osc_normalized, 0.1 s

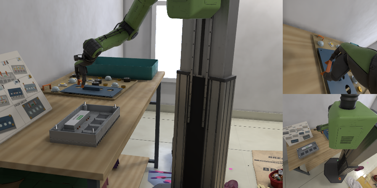R 252 -490 99, -8 -13 -99, -21 -97 14, 27, tips 15 18 124, 15 75 125, 6 45 63, -10 43 56. Base. Camera 1117 702 461, -71 -64 -28, -67 74 2

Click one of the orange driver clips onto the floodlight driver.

[0.000, 0.000, 0.000, 0.000, 0.000, 0.000, 0.75, 0.000, 0.000, 0.000, 0.000, 0.000, 0.000, 0.000, 0.000, 0.000, 0.000, 0.000, 0.000, 0.000, 0.000, 0.095]
